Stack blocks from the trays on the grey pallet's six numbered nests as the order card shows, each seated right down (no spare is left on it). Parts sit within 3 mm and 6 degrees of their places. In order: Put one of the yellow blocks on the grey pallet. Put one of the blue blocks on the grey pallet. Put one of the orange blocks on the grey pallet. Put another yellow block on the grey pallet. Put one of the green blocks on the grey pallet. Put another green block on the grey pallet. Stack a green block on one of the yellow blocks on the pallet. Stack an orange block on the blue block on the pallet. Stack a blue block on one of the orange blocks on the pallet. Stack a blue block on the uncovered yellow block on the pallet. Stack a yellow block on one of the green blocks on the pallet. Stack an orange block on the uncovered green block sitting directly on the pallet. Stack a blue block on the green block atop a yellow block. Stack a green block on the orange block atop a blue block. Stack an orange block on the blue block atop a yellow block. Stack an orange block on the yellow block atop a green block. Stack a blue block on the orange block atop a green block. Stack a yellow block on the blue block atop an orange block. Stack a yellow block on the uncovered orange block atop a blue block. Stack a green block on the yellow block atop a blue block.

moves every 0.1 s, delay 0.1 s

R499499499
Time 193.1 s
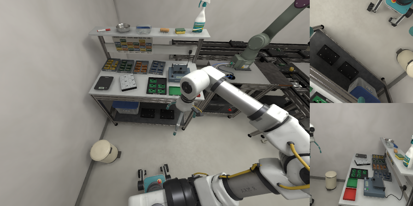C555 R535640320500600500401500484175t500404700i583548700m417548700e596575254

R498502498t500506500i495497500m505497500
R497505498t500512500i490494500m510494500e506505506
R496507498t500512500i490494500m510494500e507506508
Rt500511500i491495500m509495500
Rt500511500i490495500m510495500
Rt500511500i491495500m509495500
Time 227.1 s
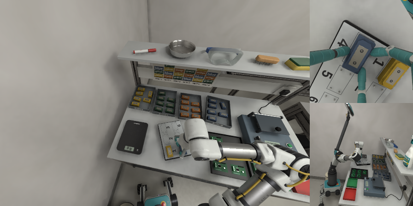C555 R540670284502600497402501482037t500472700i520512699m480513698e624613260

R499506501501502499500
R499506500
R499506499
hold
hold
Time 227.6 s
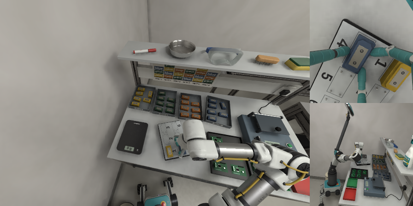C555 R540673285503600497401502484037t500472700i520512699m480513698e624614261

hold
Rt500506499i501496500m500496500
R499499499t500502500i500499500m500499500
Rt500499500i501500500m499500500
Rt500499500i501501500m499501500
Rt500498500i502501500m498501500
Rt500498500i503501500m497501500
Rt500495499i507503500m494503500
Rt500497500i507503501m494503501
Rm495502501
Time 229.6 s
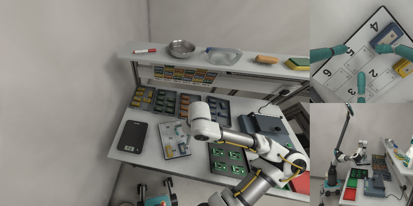C555 R545663305499600496416497447055t500466700i529517699m471517699e622617265

R524509579500456503500e488518524
R524510579499456503500
R522511576499457503500
R519514568499461502500e476509527
R516517556500467502500e479503522
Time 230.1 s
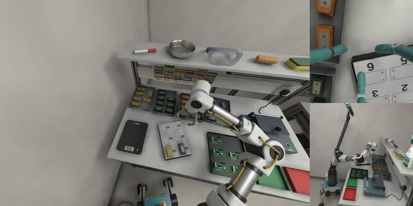C555 R554667335497600492459492409055t500466700i529517699m471517699e615622275

R511516538500475501500e485501515
R506513523501483500500e490502509
R503508511
hold
hold
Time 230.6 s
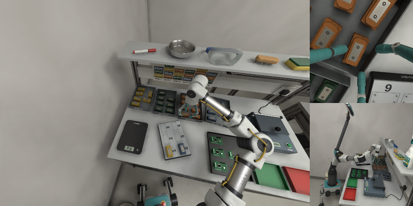C555 R557673346499600491482491402055t500466700i529517699m471517699e611623279

hold
hold
R498505499500495500500
R498511499500491500500
R498517499500491500500
R499517499
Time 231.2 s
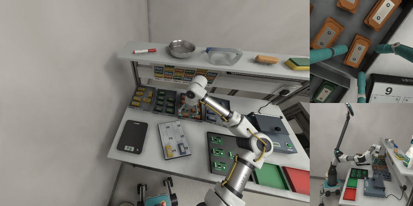C555 R557676346499600491487491401055t500466700i529517699m471517699e611624280

R499513499
hold
hold
Rm500502501
Rm499502501
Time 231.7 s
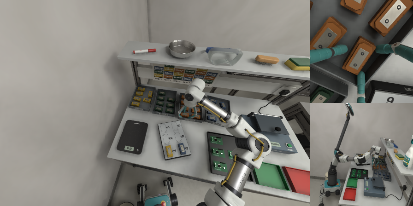C555 R557680346499600491491491401054t500466700i529517699m471516700e612626280

hold
R499499498m499503500
Rt500504499i498499500m502500500
Rt500506499i493496500m504498500
Rt500505500i492495500m504498500
Rt500504500i496498500m504498500
Rt500499500i501500500m504498500
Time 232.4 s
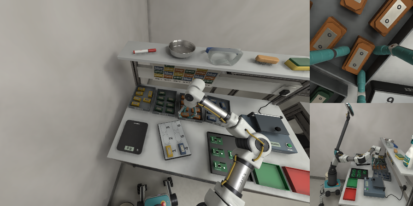C555 R557680346499600491491491401044t500471699i523514699m475515699e612626280

Rt500501500i499499500m501499500
Rt500505499i493496498m505496498
Rt500508499i491495498m507495498
hold
R499498499t500508498i497495499
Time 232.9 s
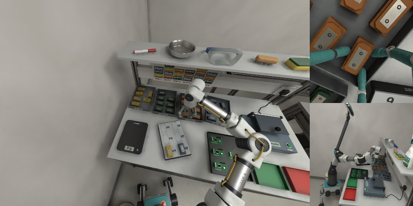C555 R557680346499600491491491401036t500472700i518513698m481513698e612626280

R499496499t500507498i499495499m502496499
R499490499i499494499
R498482498500501500500
R495471493501508500500m501495499
R489464486501516500500
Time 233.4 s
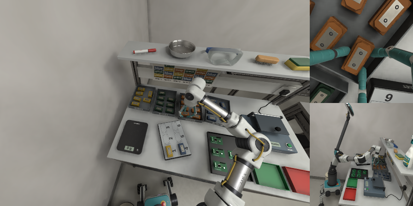C555 R557676346499600492489491401036t500472699i519512698m481513698e611625280

R478466473501526500500e500482492
R467473461501533500500i500494500m500495500e503480488
R457483449500538500500
R451489441501542500500
R448494437500544500500
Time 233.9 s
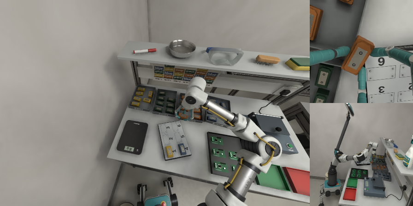C555 R544666331496600495448493415036t500471699i519512699m481513699e612617275

R446495435500545499500e498480490
R445497435500545499500e493474490
R446498436500544499500
R452502443500540500500
R460507452499535500500
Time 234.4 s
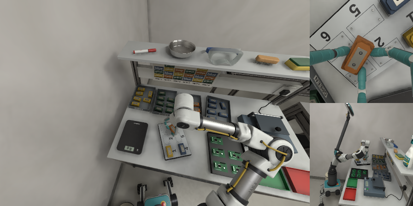C555 R524665307496600499409496458036t500471699i519512699m481513699e609607271

R472511467499526500500
R483513479499517500500
R492510489
hold
hold
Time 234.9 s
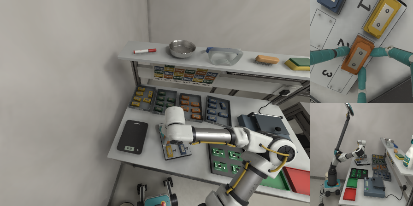C555 R517669299496600499402496481036t500471699i519512699m481512699e607603271

hold
R499499499500500501500
Re502500498
hold
hold
hold
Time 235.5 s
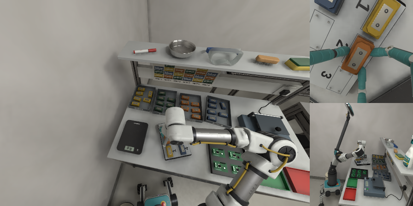C555 R517669298495600499402495482036t500471699i519512699m481512699e607603271

R498501501500501498500
R497504502499503497500
R497506502
R497506501
R499505500
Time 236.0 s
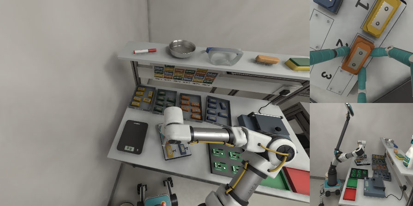C555 R516671299497600498401497484036t500471699i519512699m481512699e605603272

R499505499
hold
R499502498
hold
hold
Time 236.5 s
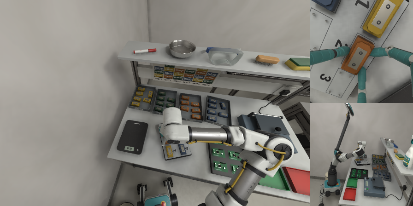C555 R516673299497600498401497484036t500471699i519512699m481512699e605603273

hold
R499499499t500506499i500496499m499496499
R499498499t500502500i500499500m500499500
Rt500499500i501500500m499500500
Rt500499500i501501500m499501500
Rt500498500i502501500m498501500
Rt500498500i503501500m497501500
Rt500495500i507503500m493503500
Rt500496500i508504501m493503501
Rt500499500m494502501
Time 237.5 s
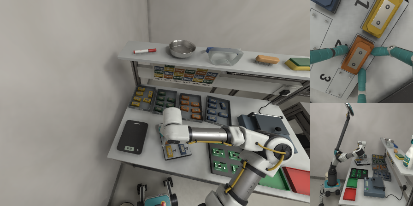C555 R516673299497600498401497484049t500466700i525515699m475515699e605603273

R499498499t500501500i503501500
R499492499
R499484500
R495475503500497499500
R490471510501493498500
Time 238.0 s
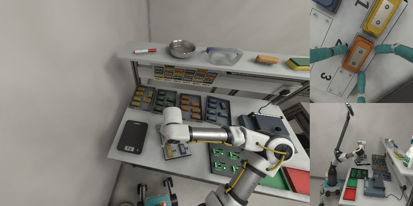C555 R516670299497600498401497484055t500466700i529517699m471517700e604602272

R478476524502486497500e469490514
R466484539503480495500e453492524
R455493552504474494500e441499533
R448500560505471494500e434504535
R445503563506469494500e431509534
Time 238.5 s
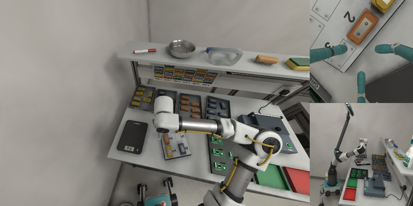C555 R506663313503600501408503462055t500466700i529517699m471517700e586599281

R445504564507468495500e432512530
R445504565508468495500e432515526
R445505565509468496500e434519523
R446505565509468496500e435521518
R446505565509468497500
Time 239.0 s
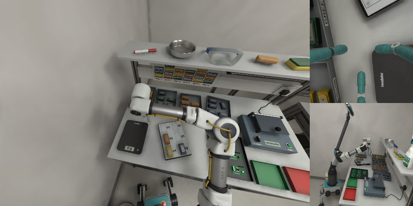C555 R485665339507599511433513427055t500466700i529517699m471517700e559605291

R447505565510468498500
R449505563510469499500e437526508
R455508556509472499500e444525503
R463510546509476500500e454523503
R473513533507481500500e469520502
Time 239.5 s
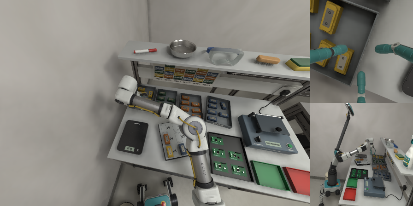C555 R465667364503597523468522408055t500466700i529517699m471517700e535614294

R483513522506487501500
hold
hold
R498500500
R499500499500499500500
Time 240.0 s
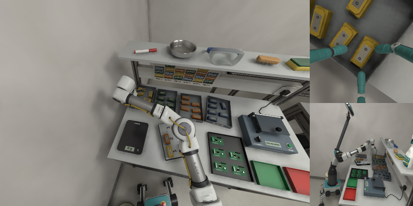C555 R459671372498596528481527406055t500466700i529517699m471517700e532617294

hold
hold
hold
R499508496497501501500
R499517495494502501500
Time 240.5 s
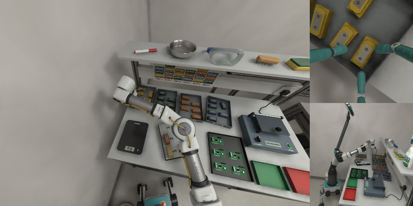C555 R459672372498596528482527406055t500466700i529517699m471517700e532617294

R499523496493502501500
R499522497494502501500
R499514498
hold
Ri501503501
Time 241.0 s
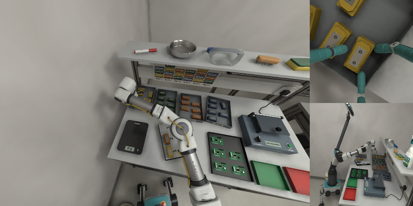C555 R459679371497598521479520404054t500466700i529515699m471517700e531622296

hold
hold
Rt500506500i495499500m505497500
Rt500510500
Rt500505500i495499500m505497500
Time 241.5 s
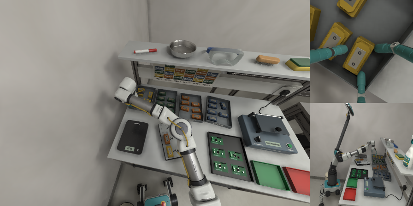C555 R459680371497598520479519404048t500470700i528514700m474515700e530622296

Rt500499500i499501500m505497500
Rt500504499i495499499m505497499
Rt500509498i491496498m506496498
R499495498i491497498m506496498
R500488498i493496498m506495498
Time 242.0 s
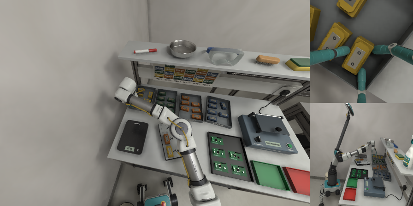C555 R459680371497598520479519404041t500472700i524513699m479514699e530622296

R502478496500502500500
R507468492500506500500i496496499
R516466483500511500500m503496499e512480496
R530470472500516500500e538475498
R543478460499520500500e560473498
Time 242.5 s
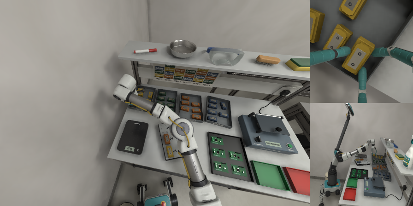C555 R462671368499598520472519406038t500472699i520514699m481513699e535615294

R554485451499523501500e572475498
R560490445498525501500e575477493
R563491442498527501500
R564492440498527500500
R564493441497527500500e567486481
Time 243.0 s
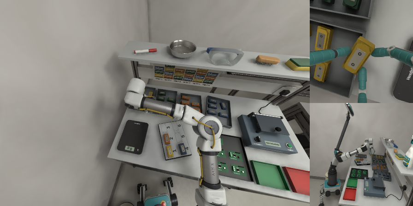C555 R484665349503598520444518419038t500472699i520514699m481513699e565605291

R564493441497527500500e564487477
R564492441498527501500i497495499e564489473
R564492441498527501500e563492470
R564493442498527501500e562495467
R563495442498527501500e559499466
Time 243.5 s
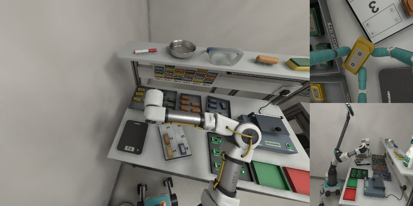C555 R509663326508598516418516445038t500472699i520514699m481513699e591600280

R562500443498527501500e559504464
R557507447498525500500e554508466
R548515455498522500500
R535519466498517500500
R521519479499512500500
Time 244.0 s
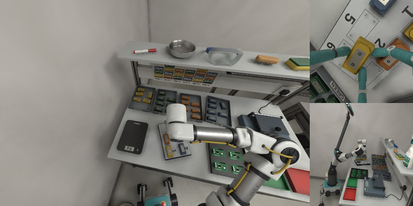C555 R532665306511599512404514475038t500472699i520514699m481513699e611603267

R511515488
hold
hold
hold
R499499499499500500500i497494499m502495499
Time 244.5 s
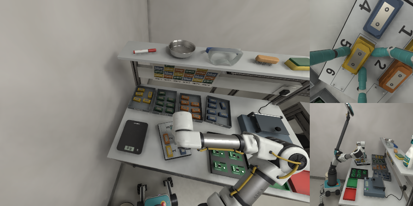C555 R536670302512599510402514483038t500472699i520514699m481513699e614605266

hold
hold
hold
R499500499502500499500
R499501499503501498500
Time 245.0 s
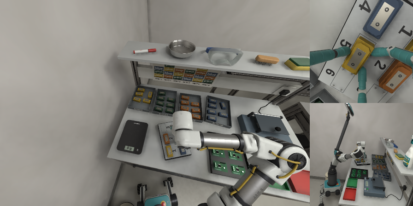C555 R536670302512599509402513482038t500472699i520513699m481513699e614605266

R499503499
R499504499
R499505499501500500500
R499505499
hold
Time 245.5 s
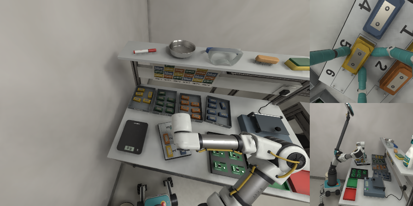C555 R536672303513598511403515484038t500472699i520513699m481513699e614606267

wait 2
Rt500506499i498496499m501496499
Rt500502500i499499500m501499500
Rt500499500i501500500m499500500
Rt500499500i501501500m499501500
Rt500498500i502501500m498501500
Rt500498500i503501500m497501500
R499498498t500495500i506503500m493503500
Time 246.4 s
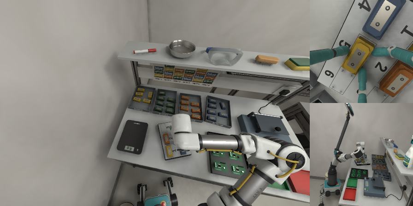C555 R536673303513598512403515483043t500469700i523515699m479515699e614606267

Rt500497500i506502501m493503501
hold
R499497499m497500501
R499491499i501500500
R499483500500499500500m499500500
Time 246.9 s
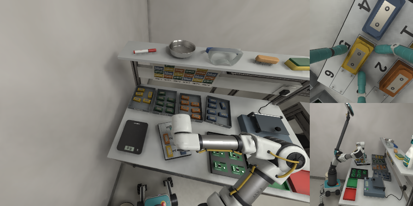C555 R536672303513598512403515483054t500466700i528517700m471517700e614606267

R497475504500496500500e497493497
R493471512499491501500
R485475529498482503500
R477483545496474504500
R470494561495466504500e474511532
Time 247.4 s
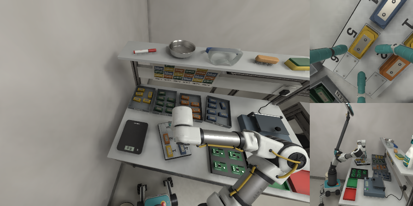C555 R533663310509599511406512468055t500466700i529517700m471517700e610604269

R465502570495462504500e466514538
R463507574494459504500e458517542
R462510576494458504500e451520544
R462511576494458503500e444521543
R463513573494460503500e437522542
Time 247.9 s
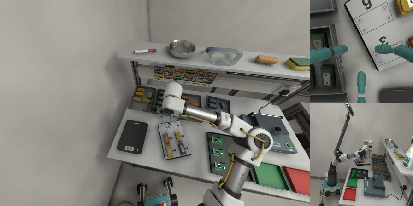C555 R518665338499600503436502423055t500466700i529517700m471517700e593609284

R467515563495464502500
R473517552495470501500
R481516535497477500500
R488513521499485500500
R493508509500491500500
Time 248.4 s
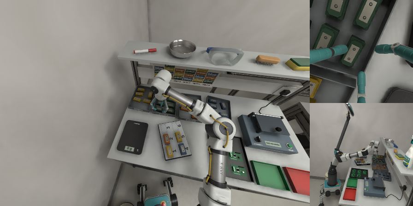C555 R509671357498600495471495405055t500466700i529517700m471517700e573617295

R497504503
hold
hold
hold
R500505499499504500500t500502500i498499500m502499500
R501512498498506501500i499499500m501499500
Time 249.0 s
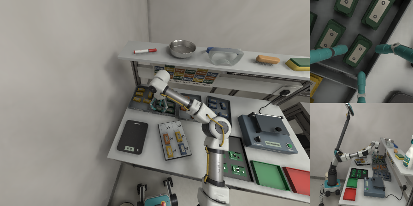C555 R508673358498600495474495404055t500466700i529517700m471517700e571618296

R501518499497506501500e501509503
R501519499
R500513499
hold
hold
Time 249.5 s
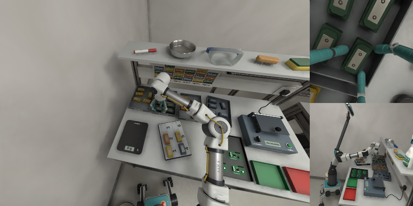C555 R508679358497600492469492405051t500468700i528515699m472516700e572620297

R499500498i501502500
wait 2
Rt500503500i498500501m503498500
Rt500506500i496499501m505497500
Ri495499500
Rt500501500i495498500m505497500
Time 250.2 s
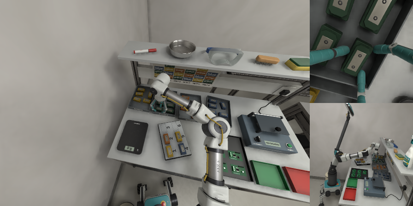C555 R508680358497600492469492405045t500471700i525514700m475515700e572620297

Rt500504498i495497498m505497498
Rt500508498i493495498m507495498
Ri495495498m504496498
Rt500509499m503495499
R499496498t500507499i498494499m503494499
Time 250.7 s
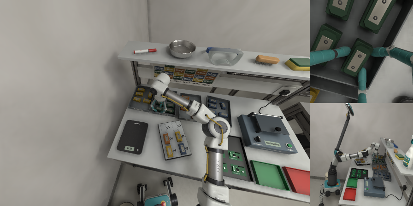C555 R508680358497600492469492405038t500472699i520513699m479514699e573620297

R499491498501501499500
R499483497503503499500
R500473492503510499500
R501467485502518500500t500508498m502494499
R503468471501527500500e519480487
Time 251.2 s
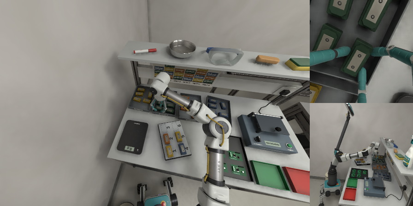C555 R508674357498600495463494407038t500472700i521512699m480513699e574617295

R505474457500534500500
R507481443500539500500i499494499m501494499e539478477
R508488434500542500500e543480474
R508492430501544500500e543482472
R507495430500544500500e540482470
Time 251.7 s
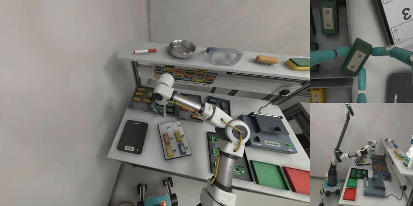C555 R511666339496600498424495435038t500472700i521512699m479513699e589608285

R507500436500540500500
R505506446499535500500
R504511463498525499500
R501512478497516500500
R500509489
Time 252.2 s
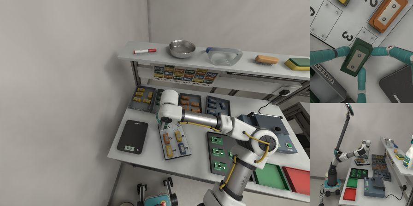C555 R513668319496600501403496477038t500472700i521512699m479513699e598604278

R499505495498504500500
hold
hold
hold
R500501500501501499500
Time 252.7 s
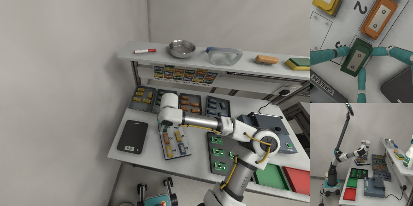C555 R513670317496600499402496482038t500472700i521512699m479513699e599604278

R499503500502502498500
R499505500
R499505500502501498500
R499505499
R499505499
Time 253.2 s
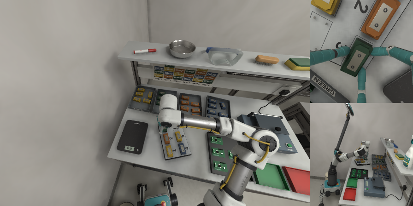C555 R513672318498600501401498484038t500472700i521512699m479513699e598604279

R499504498
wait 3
R499499499t500504499i499497500m501497500
R499498499t500501500i500500501m501500500
Rt500499500i501500500m499500500
Rt500498500i502501500m498501500
Rt500498500i503501500m497501500
Rt500498500i503501500m497501500
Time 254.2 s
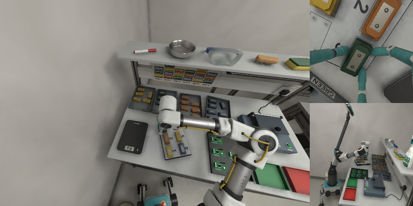C555 R513673317498600501401498484042t500469700i522513699m478514699e598605279

Rt500496500i506503500m494503500
Rt500497500
Ri504502500m496502500
R499497499i502501500m498500500
R499491499e500497498
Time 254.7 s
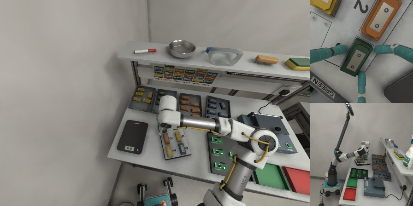C555 R513673317498600501401498484054t500466700i529517699m472517699e598605279

R500484500500499500500e499495497
R501476503500495500500e498494497
R503473508500490500500
R508476521500481500500
R513482532500472499500
